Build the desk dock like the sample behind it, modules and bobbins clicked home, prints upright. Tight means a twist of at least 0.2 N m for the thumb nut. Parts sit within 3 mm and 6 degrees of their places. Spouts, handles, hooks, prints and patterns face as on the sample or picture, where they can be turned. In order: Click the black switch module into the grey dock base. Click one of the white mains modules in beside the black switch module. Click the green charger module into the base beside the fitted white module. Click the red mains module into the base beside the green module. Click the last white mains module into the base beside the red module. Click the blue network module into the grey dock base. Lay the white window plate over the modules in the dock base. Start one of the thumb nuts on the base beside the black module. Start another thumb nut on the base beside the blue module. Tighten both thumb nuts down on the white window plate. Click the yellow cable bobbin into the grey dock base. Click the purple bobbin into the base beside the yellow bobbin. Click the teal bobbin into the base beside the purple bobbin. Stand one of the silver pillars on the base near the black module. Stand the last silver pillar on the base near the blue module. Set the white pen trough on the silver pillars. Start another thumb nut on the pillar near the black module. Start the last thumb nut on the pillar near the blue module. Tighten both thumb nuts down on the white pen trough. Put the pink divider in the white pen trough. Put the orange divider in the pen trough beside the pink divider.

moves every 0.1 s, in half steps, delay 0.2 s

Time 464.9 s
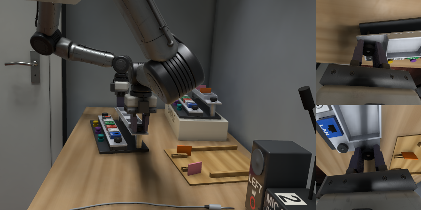C512 R487571487500600500595500532026e506516409 L463571566501600500502500400024e384503570

R502500502500622498500 L496498502500572502500
R502500502500622498500 L496498502500528502500
R502500502500622498500e422524502
R502500502500622498500
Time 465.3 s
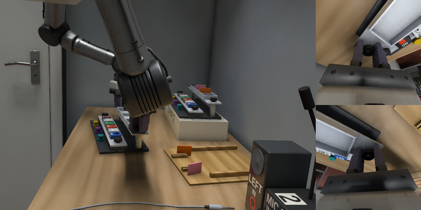C512 R487571488500600500584500446026e491524406 L463571565501600500428500430024e388495580

R502500500500622498500
R502500500500620498500e415514515
R502500500500622500500
R502500500500622500500
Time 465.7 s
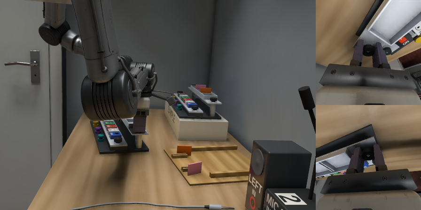C512 R487571488500600500510500400026e473529407 L463571565501600500425500434024e388494581

R502500500500620500500e415498533
R500500500498612500500
R500500498498570500500
R500500498498526500500
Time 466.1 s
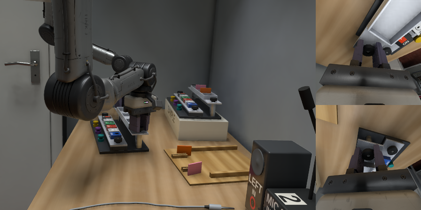C512 R487571488500600500421500439026e454529413 L463571565501600499425500434024e388494581

hold
hold
R500500500500500500500 L500500500500500500500
hold
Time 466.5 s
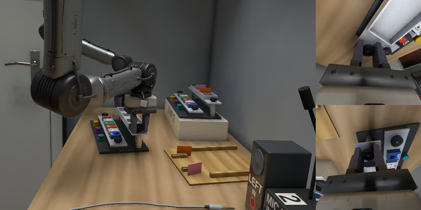C512 R487571488500600500405500468026e447529416 L463571565501600499425500434024e388494581

hold
hold
R500500500500500500500
hold
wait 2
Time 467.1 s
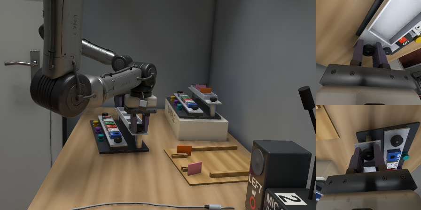C512 R487571488500600500405500469026e447528416 L463571565501600499425500434024e388494581

R500500500500498500510 L500500500500500500510
R500500500500498500509
hold
hold
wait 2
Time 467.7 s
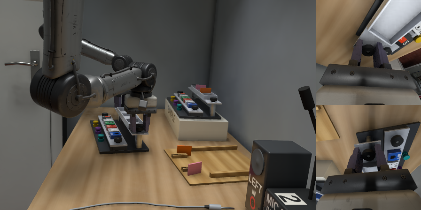C512 R487571488500600500405500469031e447529416 L463571566501600500425500434028e388494581

hold
R500500500500466500500 L500500500500470500500
R500500500500416500500 L498498500500424502500
R502500498500386500500e585508463 L498498498500392502500
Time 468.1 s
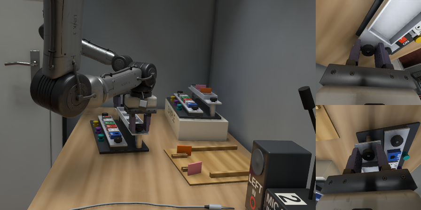C512 R487571488500600500406500466035e447529416 L463571566501600500426500432034e388494581

R502500498500380500500 L500500498500382500500
R500500500500378500500 L500500500502382500500e481550434
R498500502500378502500 L498500502500382500500
R500500500500378502500e594484483 L500500500500382500500
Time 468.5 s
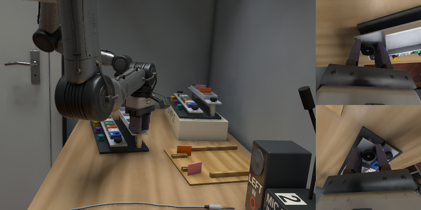C512 R487571488501600500450500413035e462530410 L463570565500600500484500401034e385501573

R500500500500380500500 L500502500500382500500
R502500498500380500500 L502502500500382500500
R500500500500380502500 L498500500500384500500
R500498500500378502500 L500500500500384500500
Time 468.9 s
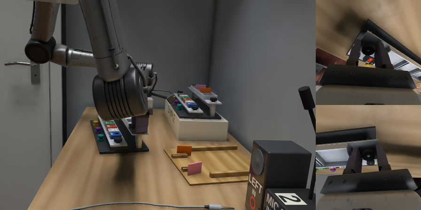C512 R487571488501600500547500412035e481527406 L463571566500600500574499432034e382512556

R500498500500378500500e582464508 L500500500500382502500
R500500500500380500500 L502500500500382502500
R502500502500380500500 L502500500502382500500
R500500500500378502500 L500500500502382500500
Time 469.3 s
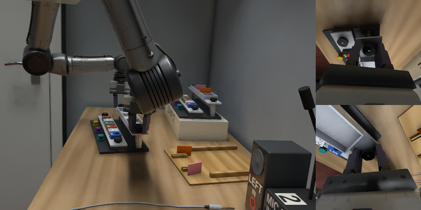C512 R487571487501600500598499482035e498521407 L463571566500600499599500513034e386522537

R500500498500378502500 L500500498500382500500
R500498500500380500500 L502500498500384500500
R500498502500380500500 L502500500502384500466e572510423
R500500502500378500500 L500500502502414502500
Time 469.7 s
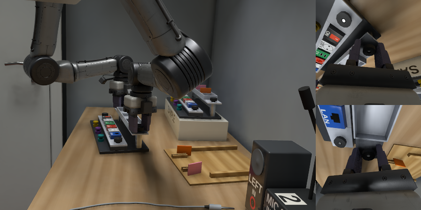C512 R487571487500600500576500565035e512512411 L463571566501600499554500584034e398528516

R500500500500378500500 L500498502500460502500
R500498502500378500500
R500498502500380500500
R500500500500380500500
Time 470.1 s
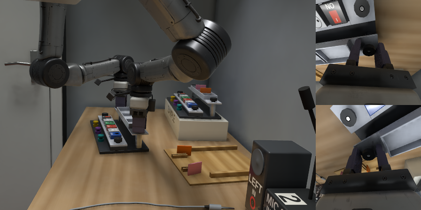C512 R487571487500600500507500600035e522502417 L463571565500600499507501600034e409529504

R500500500498378502500
R500500500498378502500
R500498502500380500500e522442552
R500500498500380500500 L500500498
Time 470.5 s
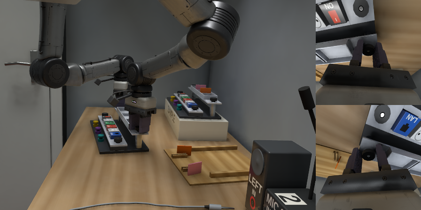C512 R487571488500600500419500559035e529491426 L463571566500600500507500600025e409529505

R500500500500378500465 L500500498500500500500
R500500500500410500500
R500498500500458500500
hold
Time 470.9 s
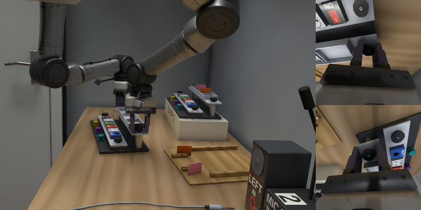C512 R487571488501600500403501476035e533480437 L463571566500600500507500600024e409529505

hold
hold
hold
hold
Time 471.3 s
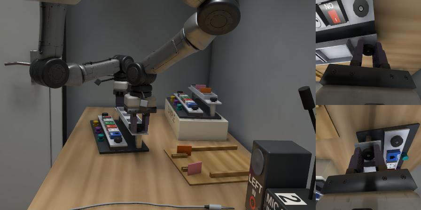C512 R487571488500600500406500467026e533477440 L463571566500600500507500600024e409529505

R500500500500550500500 L500500498500548500500
R500500500500600500500 L502500498500596498500e435494563
R500500500500622500500 L500500498500618498500
R500500500500622500500 L500500498500620500500
R500500500500622500500 L500500498500620500500
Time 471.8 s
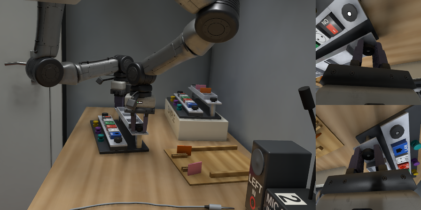C512 R487571488500600500400500501026e533482435 L463571566500600500539500592024e403529511

R500500500500622500500 L500500498500620500500e442470598
R500500500500622500500 L500500498500620500500
R500500500500622500500 L500500496500620500500
R500500500500622500500 L500500496500620500500
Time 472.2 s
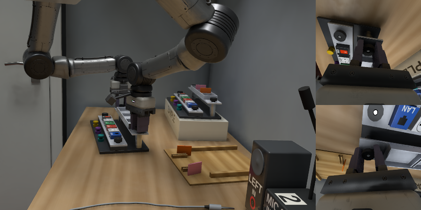C512 R487571488500600500448500586026e529493425 L463571566500600500598500519024e390524530

R500500500500620500500 L498500496500620500500
R500500500500620500500 L498500496500620500500
R500500500500622500500 L498500498500620500500
R500500500500622500500 L498500498500618500500
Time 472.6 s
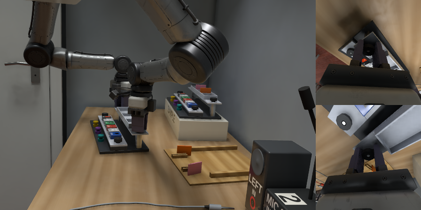C512 R487571488500600500534500594026e521504416 L463571566500600500577500436024e383516550

R500500500500622498500 L498500498500618500500
R500500500500622498500 L498500498500620500500
R500500502500620500500 L498500498500620502500
R500500502500622500500 L498500500500620502500
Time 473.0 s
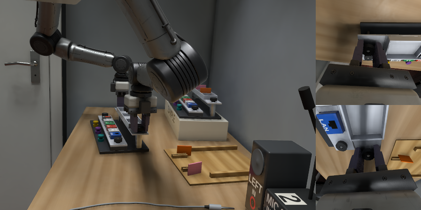C512 R487571488500600500595500531026e509514410 L463571566501600500501500400024e384505568

R500500502500622498500e433534489 L498500500500612500500
R500500502500620498500 L498500500500570500500
R500500502500620498500 L498500500500526500500
R502500500500622498500
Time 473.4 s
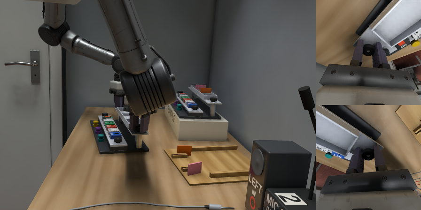C512 R487571488500600500584500445026e495522406 L463571566500600500428500431024e388495580

R502500500500622498500e419522506
R502500500500622498500
R502500500500622498500
R502500500500622500500e412508523
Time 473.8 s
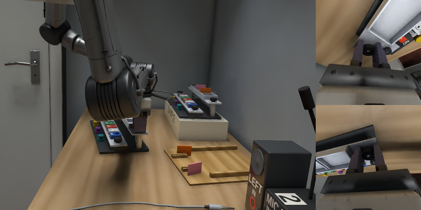C512 R487571488500600500509500400026e478528406 L463571566500600500425500434024e389494581

R502500500500620500500
R502500500500620500500
R500500500500612500500e421492536
R500500500498570500500
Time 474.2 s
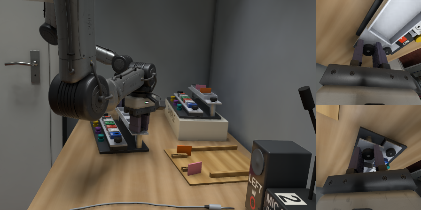C512 R487571488500600500428500431026e459530411 L463571566500600500425500434024e389494581

R500500498498526500500
hold
hold
R500500498500500500500 L500500498
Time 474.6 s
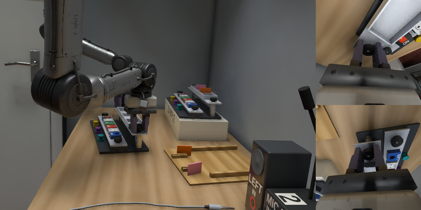C512 R487571488500600500405500468026e447529416 L463571566500600500425500434024e389494581

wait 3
R500500498500498500510 L500500498500500500510
R500500498500498500509
hold
hold
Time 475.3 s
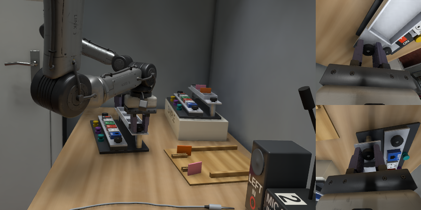C512 R487571488500600500405500468026e447529416 L463571566500600500425500434024e389494581

hold
hold
R498500502500496500500 L500500502500496500500
R500500500500458500500 L500500500500460500500
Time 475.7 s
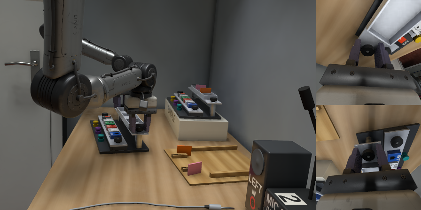C512 R487571487500600500405500468035e447529416 L463571565500600500425500434034e389494581

R500500500500412500500 L498500500500416500500
R502500498500388500500e585506465 L500500498500390500500
R500500500500382500500 L500500500500382500500
R500500500500384500500 L500500502500382500500
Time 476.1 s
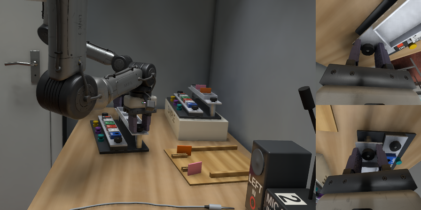C512 R487571488500600500414500449035e453529413 L463571566500600500439500421034e387496578

R500500500500382502500e590490479 L498500502500382502500e486552427
R500500500500382502500 L500500500500382502500
R502500498500382500500 L502502498500382500500
R500500500500382500500 L500500500502382500500
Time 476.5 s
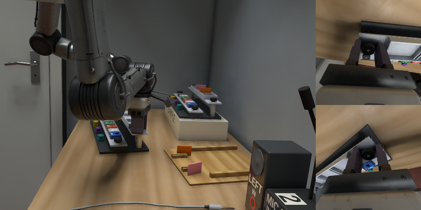C512 R487571488500600500494500400035e472529407 L463571566500600500532500405034e383506565

R500500500500384502500e584474501 L498500500502382500500
R500500500500384502500 L500500500500384500500
R502498500500382500500 L502500500500384500500
R500498502500382500500 L500500500500382500500
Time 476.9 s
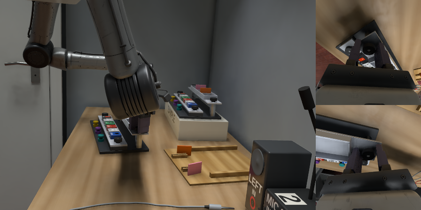C512 R487571488500600500573500431035e490524406 L462571566500600500593500464034e383517547

R500500502500382500500 L500500500500382500500
R500500500500382500500 L500500500502382500500
R502500498500384500500 L502500500502384500500e559522412
R502500500498382500500 L502500498500384500500
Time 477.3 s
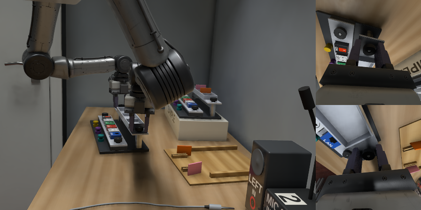C512 R487571488500600500599500512035e505517408 L462571566500600499588500548034e391526526

R500500500498386502465 L502500500500386500466
R500498502500422502500 L500500500500422502500e550504450
R500498500500468500500 L500500500500468502500
R496500502
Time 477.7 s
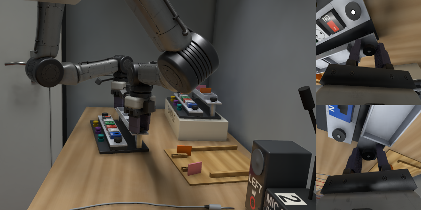C512 R487571488500600500556500583035e517508413 L463571566501600500521500598034e405529507

hold
hold
hold
hold
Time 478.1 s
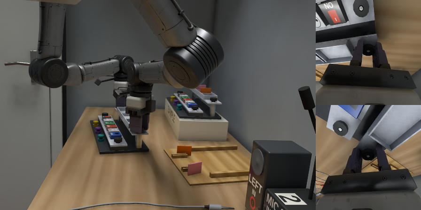C512 R487571488500600500543500590034e518507414 L463571566500600500506500600024e408529505

hold
hold
R500500500500548500500e485514489 L500500498500550500500
R500500500502596500500 L500500498500598500500
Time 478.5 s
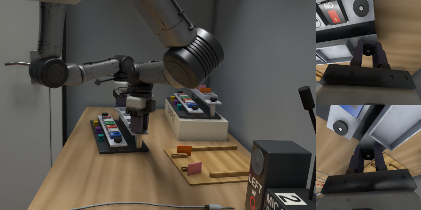C512 R487571488500600500544500590026e518507414 L463571566500600500506500600024e408529505

R500500500502616500500 L500500498500618500500e425488584
R500500500500618500500 L500500498500620500500
R500500500500618500500 L500500498500620500500
R500500500500614500500 L500500496500616500500
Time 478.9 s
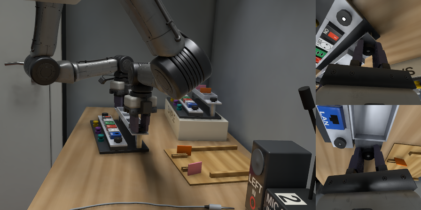C512 R487571488500600499590500544026e512512411 L463571566500600500566500575024e398528517

R500500500500586500500 L500500496500588500500
R500500500500558500500 L498500496500558500500
R500500500500542500500 L498500496500544500500e481482541
R500500500500538498500 L498500496500542500500
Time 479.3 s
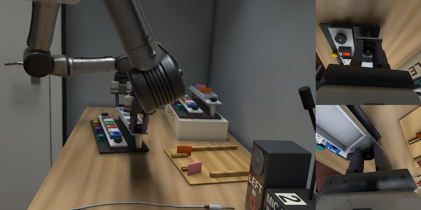C512 R487571488500600499597500474026e499520407 L463571566500600500599500513024e388523534

R500500500500538498500e482508497 L498500496500542500500
R500500500500544498500 L498500496500546500500
R500500500500572498500 L498500496500572500500
R500500500500602498500 L498500496500602500500
